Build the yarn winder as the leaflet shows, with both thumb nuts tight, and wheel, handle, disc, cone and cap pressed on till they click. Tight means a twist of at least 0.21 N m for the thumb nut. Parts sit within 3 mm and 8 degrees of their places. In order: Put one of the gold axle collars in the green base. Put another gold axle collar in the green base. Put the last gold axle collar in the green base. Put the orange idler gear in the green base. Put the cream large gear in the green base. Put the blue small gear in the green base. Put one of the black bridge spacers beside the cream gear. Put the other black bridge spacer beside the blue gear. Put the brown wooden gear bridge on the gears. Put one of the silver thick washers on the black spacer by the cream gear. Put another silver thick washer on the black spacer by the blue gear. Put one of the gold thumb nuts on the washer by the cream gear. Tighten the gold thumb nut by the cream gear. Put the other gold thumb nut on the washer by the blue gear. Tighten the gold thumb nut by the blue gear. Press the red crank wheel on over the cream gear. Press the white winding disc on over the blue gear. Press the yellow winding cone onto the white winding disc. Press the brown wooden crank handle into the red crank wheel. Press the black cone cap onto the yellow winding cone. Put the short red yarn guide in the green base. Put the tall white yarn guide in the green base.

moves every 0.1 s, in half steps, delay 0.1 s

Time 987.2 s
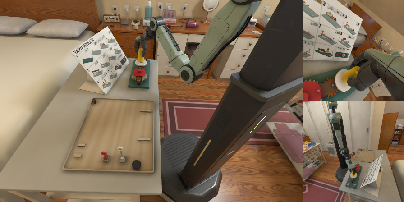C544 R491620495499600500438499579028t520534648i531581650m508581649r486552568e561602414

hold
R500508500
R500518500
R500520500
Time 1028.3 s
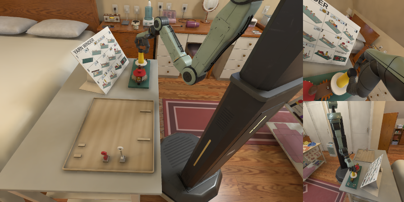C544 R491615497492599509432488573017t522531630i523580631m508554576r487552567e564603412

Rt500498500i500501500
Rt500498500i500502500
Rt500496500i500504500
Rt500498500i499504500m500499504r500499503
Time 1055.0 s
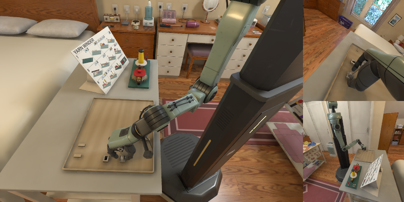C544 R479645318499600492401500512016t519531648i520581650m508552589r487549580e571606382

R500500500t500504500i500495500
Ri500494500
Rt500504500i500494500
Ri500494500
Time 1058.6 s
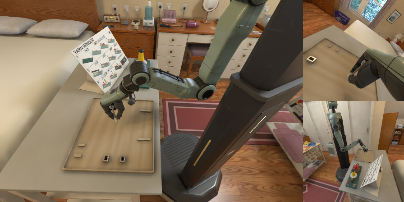C544 R465631363504600495401504513000t519541648i522565651m508553576r487551568e570606388

R481492604504502498500
R484492604505502497500
R487492604
R489492605504500498500
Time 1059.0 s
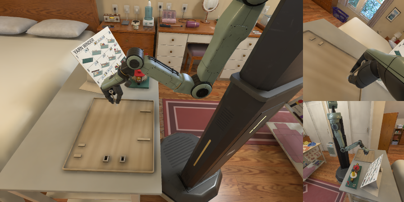C544 R461629386506600497401506513000t519541648i522565651m508553576r487551568e566606390

R492492607505500497500
R495494607t503513496i502487495m500501500r499501500
R496496606505502497500
R499494605505502497500
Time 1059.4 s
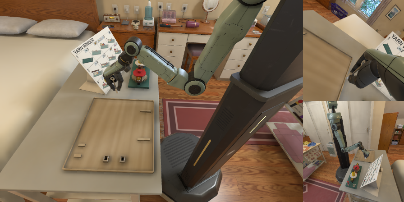C544 R459628410508600499401508513000t519541648i522565651m508553576r487551568e561605395

R501494605505500497500
R503496606505500497500
R506496606
R509496606503502497500
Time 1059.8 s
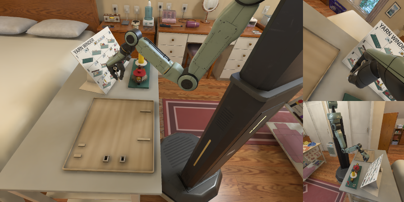C544 R460627434511599502402510514000t519542648i522565651m508554576r486552568e555603402

R510498604504502495500
R513498604505500497500
R516498604505500497500
R518498603
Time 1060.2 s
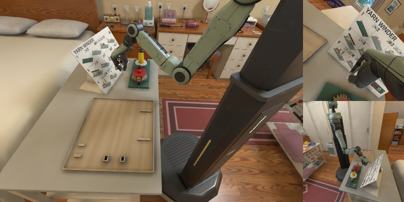C544 R462626457513599503402513514000t519542648i522565651m508554576r486552568e550600412

R521500603504500498500
R523502604505500497500
R524502603505502497500
R527502603504502495500
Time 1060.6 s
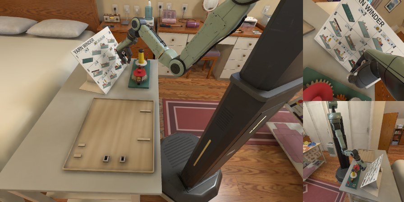C544 R467626481515599505402514515000t519542648i522565651m508554576r486552568e546596423

R531504601
R531506601504500498500
R532510596505500497500
R533514592
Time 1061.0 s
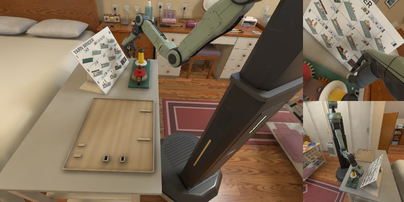C544 R473628504518598507403517516000t519542648i522565651m508554576r486552568e544590435

R529520578504502498500
R523524560
R515528536503500500500
R507526516
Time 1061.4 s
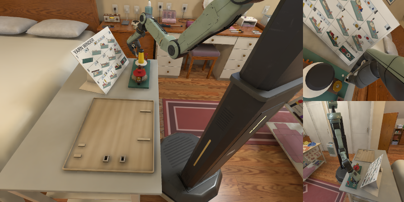C544 R480632521520598508403518517000t519542648i522565651m508554576r486552568e545584445

R502518504503500500500
hold
hold
hold
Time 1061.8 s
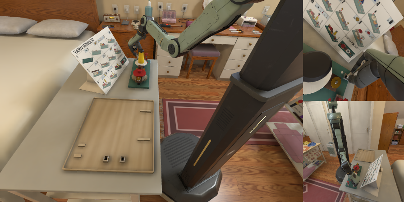C544 R481636524520598509403519516000t519542648i522565651m508554576r486552568e545583446

R502504501
R502508501500498500500
R502508501
R500508500
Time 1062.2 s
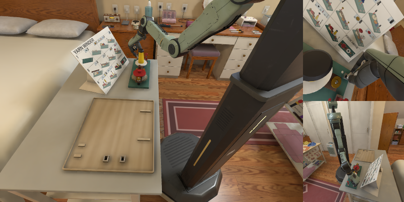C544 R481637524520597510403518516000t519542648i522565651m508554576r486552568e545583446

hold
hold
R497500497
R495502493
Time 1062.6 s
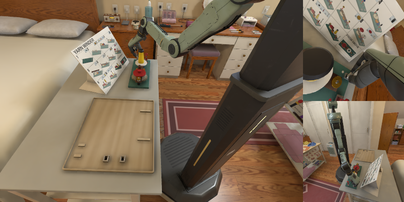C544 R481638524520597510403518516000t519542648i522565651m508554576r486552568e545583446

R495500493
R495500496497500500500
R502500501491498511500
R506500505486496520500
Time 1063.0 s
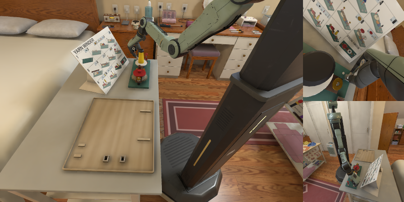C544 R480638523520598509403519516000t519542648i522565651m508554576r486552568e545583446

R509502508484498523500
R509504508482498522500
R509504508483498520500
R509504508488500518500
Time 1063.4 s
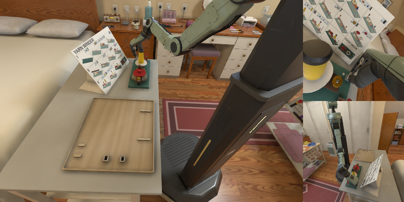C544 R481638523505600498401505512000t520542648i522565651m508554576r486552568e549582450

R508506506493500512500
R505506504496500505500
R502502501499500502500
hold
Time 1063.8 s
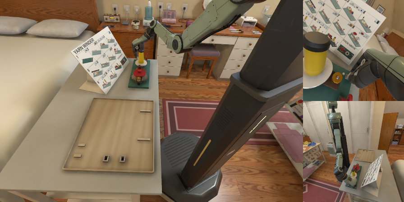C544 R482640524496599491401497512000t520542648i522565651m508554576r486552568e551581453

hold
R502506501
R502512501
R500512500
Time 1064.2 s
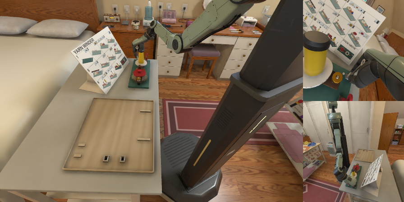C544 R482640525495599491401496512000t520542648i522565651m508554576r486552568e551580453

R500508500
hold
hold
Rt501506499i501493498
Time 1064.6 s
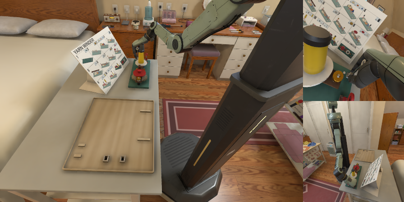C544 R482642525495599491401496512000t520542648i522565651m508554576r486552568e551580453

Rt501500500i500499500
Rt500499500i500501500
hold
Rt500499500i500501500
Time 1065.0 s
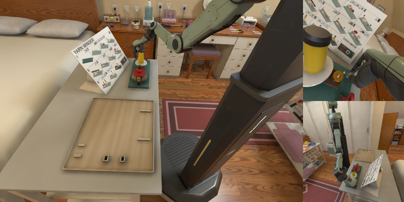C544 R482642525495599491401496512001t520540648i522566651m508554576r486552568e551580453

R500502500i500501500
Rt500495500i499506500m500500501r500500501
Rt500490500i498513499m500501504r500498505
Rt500488500i498518498m500498508r501497508
